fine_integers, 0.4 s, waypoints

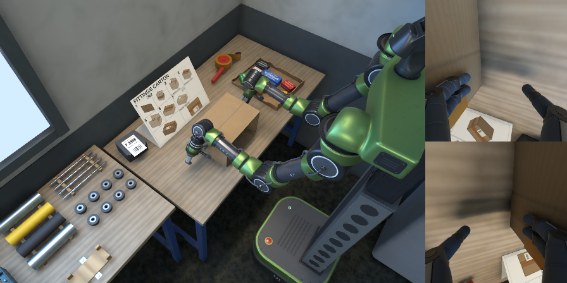R 627 -209 75, 17 28 -95, -3 96 28, 90, tips 0 -54 145, 12 53 147, -12 53 147. L 633 194 75, 16 -28 -95, 6 96 -28, 89, tips 0 54 145, 12 -52 147, -12 -52 147. Base. Camera 77 825 1368, 34 -47 -82, -80 -60 1
62713,-20870,7493,-100,29402,4225,9015,0,-5406,14548,1151,5350,14711,-1151,5288,14655,63311,19407,7544,513,29460,-4213,8899,0,5409,14542,1151,-5188,14691,-1151,-5212,14694,0,0,0

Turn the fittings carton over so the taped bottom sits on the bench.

62838,-22344,8140,-567,27278,3775,9961,0,-5431,14545,1151,6319,14551,-1151,6170,14572,63487,20856,8247,958,27227,-3834,9971,0,5445,14536,1152,-6278,14490,-1152,-6291,14495,13,-4,1
